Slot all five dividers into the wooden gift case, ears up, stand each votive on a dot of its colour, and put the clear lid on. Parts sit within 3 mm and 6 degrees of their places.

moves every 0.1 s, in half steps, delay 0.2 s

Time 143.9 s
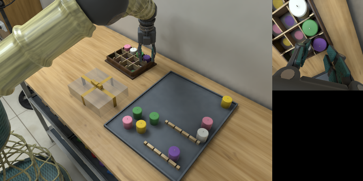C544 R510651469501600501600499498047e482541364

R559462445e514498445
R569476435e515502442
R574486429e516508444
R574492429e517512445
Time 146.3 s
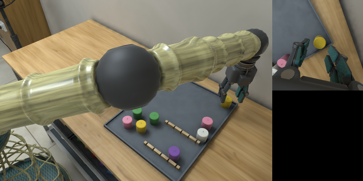C544 R588647395500600501600500498054e496562322

hold
R500500500
R500506500
R503518500
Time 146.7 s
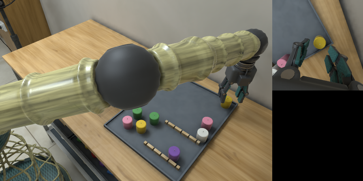C544 R588647395501600500600499498054e496561322

R503526500
R500526500
R498516501
R498504501500500500500
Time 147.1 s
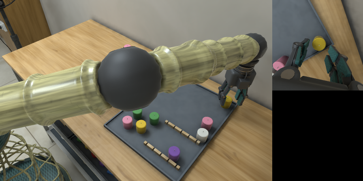C544 R589652395500600500600500498054e497563323

hold
hold
R498500501500500500460
R498498501500500500460
R498498501500500500460
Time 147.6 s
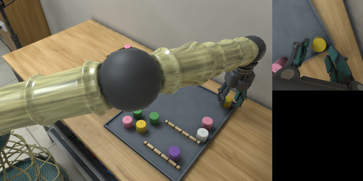C544 R589653395500600500600500498054e497564323

R498498501500500500460
hold
hold
hold
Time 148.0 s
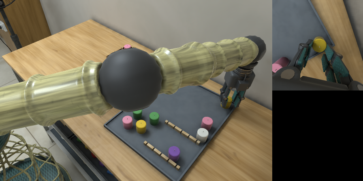C544 R589653395500600500600500498036e497564323

hold
R500474500
R498448501
R487424509
R473418520e486458495
R452428540e485458496
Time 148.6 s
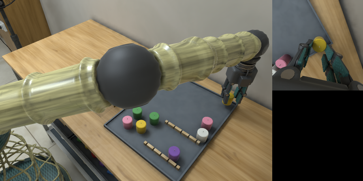C544 R589646395500600501600500498036e496561323

R434446556e483456500
R423464564e483458507
R416476569e484462512
R415488570e486468515
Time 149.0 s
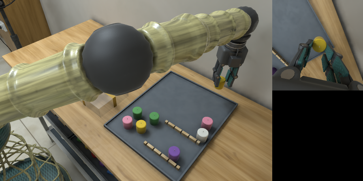C544 R577632404501600500600499498036e493552322

R415496570e489472518
R413498571e488474524
R413498571e487476529
R415498570e488478531
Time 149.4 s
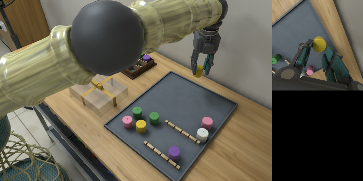C544 R558630419501600500600499498036e489544325

R416498571e487476537
R415498570e487478539
R413500571e486480542
R413500571e484480546
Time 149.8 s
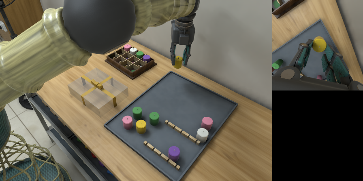C544 R540630435501600500600499498036e486538332

R415498570500500500500e484480549
R415498570e482482550
R416498571e480484554
R416500571e479486555
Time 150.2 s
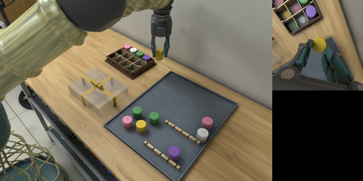C544 R521630450501600500600499498036e482533342

R418498570e477486557
R415498570e476486559
R414502568e475488560
R415506570e474492563
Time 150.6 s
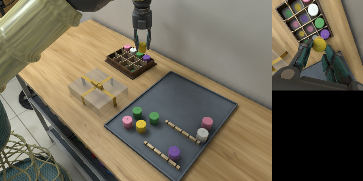C544 R502630466501600500600499498036e477530355

R418510567e474498563
R428518560e476502559
R439526549e482508553
R460532534e489512540
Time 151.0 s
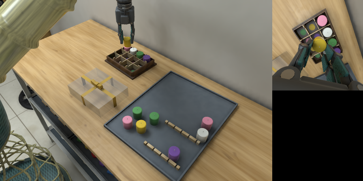C544 R484632481501600500600499498036e471528369

R479534518e498514524
R490522507
hold
hold
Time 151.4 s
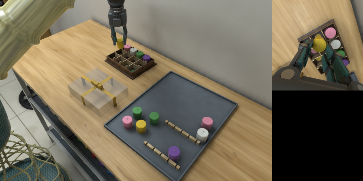C544 R476639487500600500600500498036e468530378

R500510500
R500526500
R500538500501500502500
R498540501
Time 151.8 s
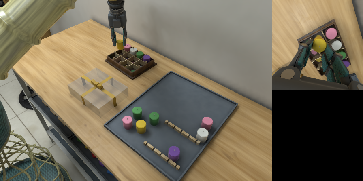C544 R476641487500600500600500498036e468531379

R498538501
R500534500e508516507
R499526498e508514504
R499518498e505510504
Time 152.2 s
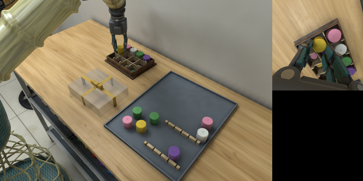C544 R476649487500600501600500498036e470534381

hold
hold
hold
R500500500
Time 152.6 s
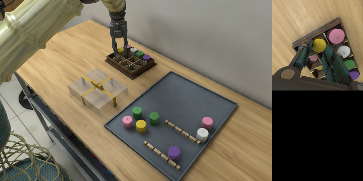C544 R476652487500600501600500498036e471537382

R500500500500500500511
hold
hold
hold
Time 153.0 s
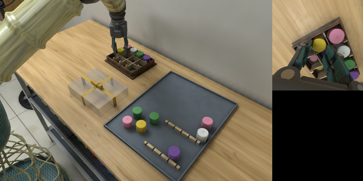C544 R476652487500600501600501498047e471536382

R500496500
R500476500
R501452494500500500507
R507434475
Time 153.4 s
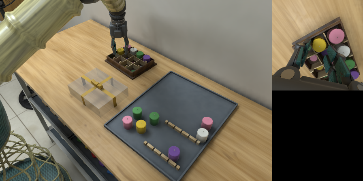C544 R476652487500600501600500498047e471536382

R516430451e504462438
R526442427e511466417
R533460409e514472408
R536478400e516478404
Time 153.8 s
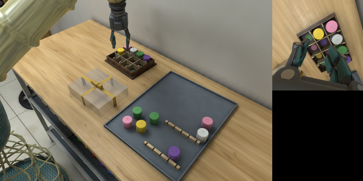C544 R478638480500600501600500498054e470529373

R534488398e516484404
R534494398498498501500e515490405
R536498397e513494406
R535500395e511496403
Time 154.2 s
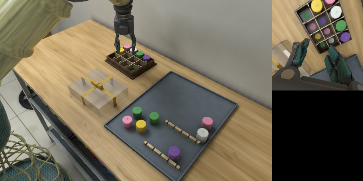C544 R486633458500600502600500498054e474524352

R535500395e506500404
R537500394e505504402
R538500396e502508402
R536500397497498500500e499510404
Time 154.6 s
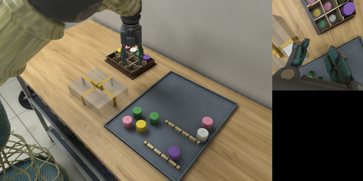C544 R494633435499600502600501499054e476523330

R536500397e496514404
R536500397e494516403
R535500395e489520404
R536500397e486522403
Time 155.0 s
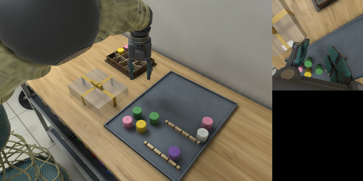C544 R502633412500600501600500500054e476526308

R536500397e485526405
R536500397e482530407
R536500397e479534407
R536500397e477538408
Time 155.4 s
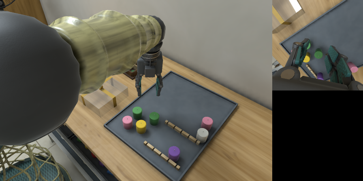C544 R510633389500600501600500500054e474531286

R536500397497498500500e475540412
R536502397e473544416
R536504397e473550418
R537512398e473556423
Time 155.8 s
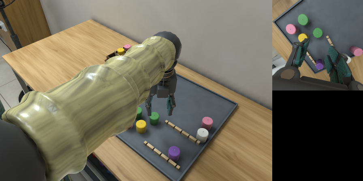C544 R518634366500600501600500501054e469540265

R535522402e475556432
R530536416e482556444
R523544436e488548459
R515546459e496536478
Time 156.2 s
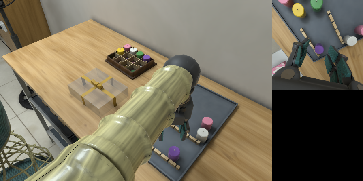C544 R526637345500600501600500501054e463553247

R507540480
R502524493
R500506500499500498500
hold
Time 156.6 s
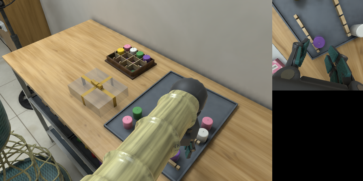C544 R529647337499600500600501501054e462562241

hold
R500514500
R500526500
R498526501
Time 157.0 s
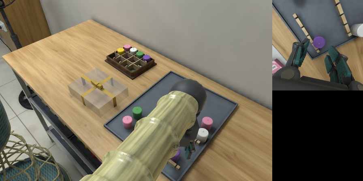C544 R529647337500600500600500501054e462562241

R498520501
R498510501
hold
hold
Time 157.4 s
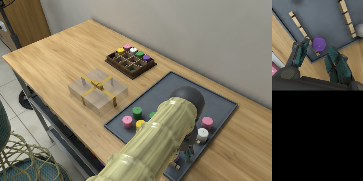C544 R529653337500600500600500501054e463563242

R498498501500500500460
R498500501500500500460
R498500501500500500460
R500498500500500500460
hold
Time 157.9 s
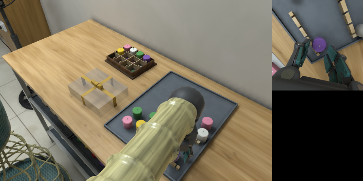C544 R529653337500600500600500501040e463563242

hold
hold
hold
R498474501e495500494
R497448502e490492493
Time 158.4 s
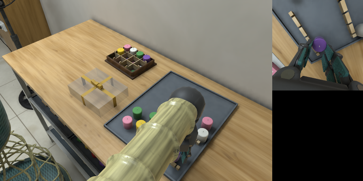C544 R529653337500600500600500501036e463563242

R495424511e488474501
R492412523e491460511
R485414548e501442532
R478426571e508432549
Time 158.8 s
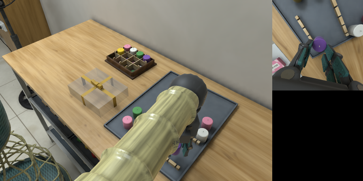C544 R529641338500600501600500501036e461561241

R470446588e516432563
R468466598e521440569
R468482602e524446574
R470494601e525452578
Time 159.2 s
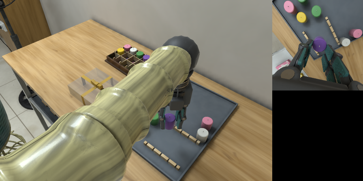C544 R523627354500600499600500501036e462546251

R468498602503502500500e525456581
R467498604e523462582
R465498605e521464586
R467500604e520468589
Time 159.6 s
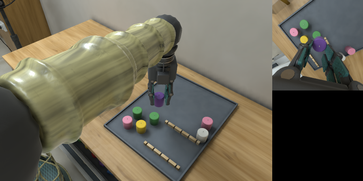C544 R517625376500600499600500500036e468534270

R468502602e518472589
R468502602e514476591
R468500602e513478592
R468498602e511482593
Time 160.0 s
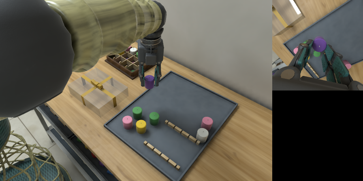C544 R509625399500600500600500500036e472526290

R468500602503502500500e507484594
R468500602e504488594
R468500605e504492594
R469500604e501496593
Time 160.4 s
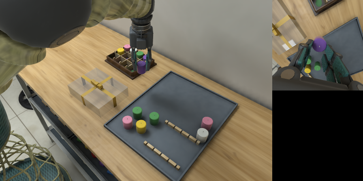C544 R502625421500600500600500499036e474522312

R469500604e497498594
R468500602e496502592
R468502602502502499500e493504592
R470508601e491508593
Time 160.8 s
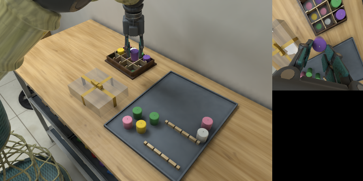C544 R495625444499600500600501499036e474520333

R469516600e491514593
R471524596e492520590
R477536581e495524581
R483544562e499526563
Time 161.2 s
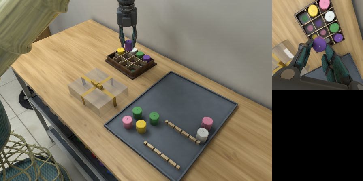C544 R487627467500600500600500499036e472522355

R490546537e502524540
R496542515
R501524504
hold
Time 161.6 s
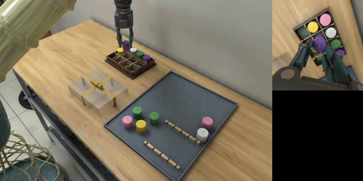C544 R484637478500600500600500499036e471528370

hold
hold
R499512498
R499526498
R500536500
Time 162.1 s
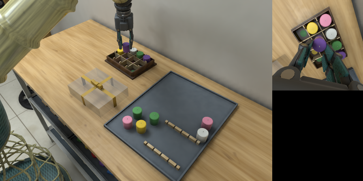C544 R484639479500600501600500498036e471529371

R500540500
R500540500
R500536500e509518509
R500526500e508514504
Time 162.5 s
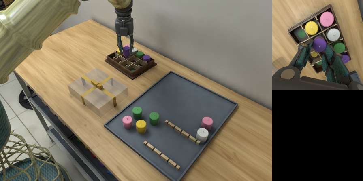C544 R484646479500600501600500498036e472532373

R500518500e502508503
Re501504502
hold
hold
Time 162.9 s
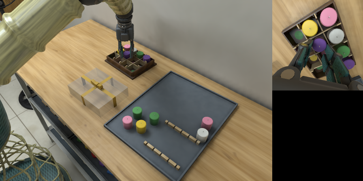C544 R484652479500600501600500498036e473535375

hold
R500502500500500500511
hold
hold
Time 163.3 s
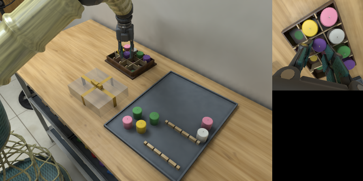C544 R484652479500600501600500498036e474535375

hold
R499486498
R499464498
R499444486499504498507
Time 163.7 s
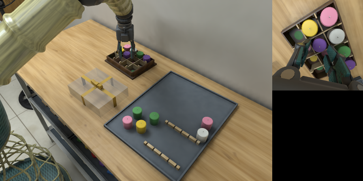C544 R484652478500600501600500498047e474535375

R500432466499510498500e489458454
R499436441500516500500
R501450417500524500500
R501466403500530500500
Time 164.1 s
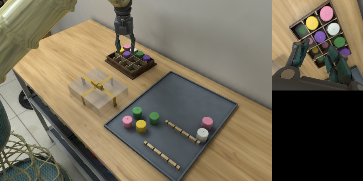C544 R484640473501600501600499493054e471528369

R501478396498534501500e490458411
R501490393498534501500
R503498392498534501500
R499498394498532501500
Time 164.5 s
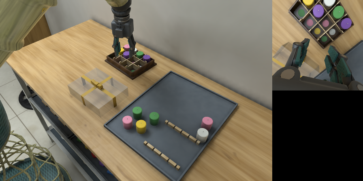C544 R484633452501600501596500471054e469517350

R499498394498532501500e483474419
R501500393498534501500e481478417
R503502392498534501500e477478418
R501500393498532501500e471478420
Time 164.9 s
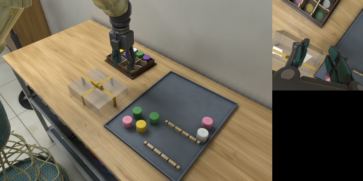C544 R485633428501600501586500448054e465510332

R499498394497532500500e469480421
R501500396497532500500
R501504393498534501500
R502510394498534501500e465490429
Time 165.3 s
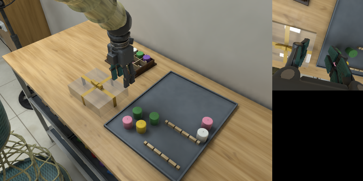C544 R485633405501600501570501429054e459506313

R502518397497532500500e470494435
R502530407497526500500
R501540423497516500500
R499546448497508500500
